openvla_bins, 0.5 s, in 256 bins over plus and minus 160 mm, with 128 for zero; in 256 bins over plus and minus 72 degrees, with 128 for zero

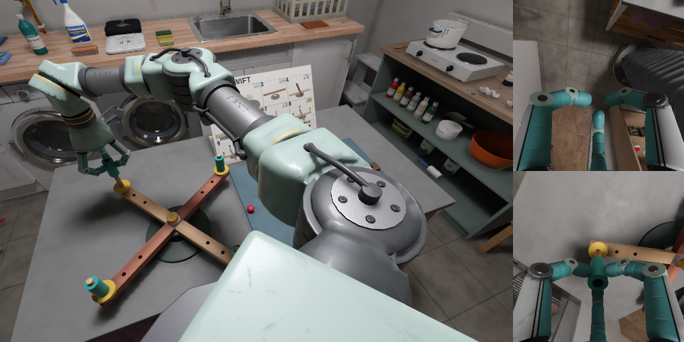R -394 -12 664, -2 66 75, 57 62 -54, 21, tips 0 -20 132, 16 8 132, -16 8 131. L -467 364 123, 0 68 73, 47 -65 60, 22, tips 0 19 133, 17 -10 133, -16 -9 133. Base. Head -61 47. Camera 635, 0 -68 -73

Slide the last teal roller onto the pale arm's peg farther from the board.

127 154 157 128 128 128 12 128 128 128 128 128 128 128 128 128 128 128 128 128 128 128 40 128 128 128 128 128 128 128 128 128 128 128 128 128 128
